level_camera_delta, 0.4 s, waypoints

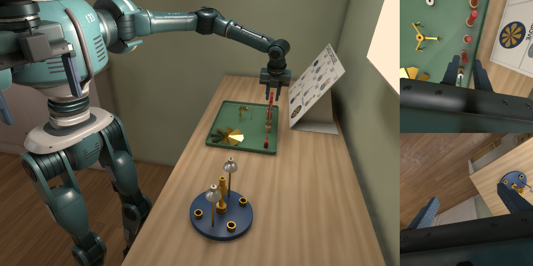R -265 194 415, 0 100 0, 56 0 83, 110. L 288 461 1009, 7 97 24, 96 0 -28, 27. Base. Camera 598, -1 53 85, 100 1 0

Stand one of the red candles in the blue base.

R500500500 L498541497500499500500 B500500500
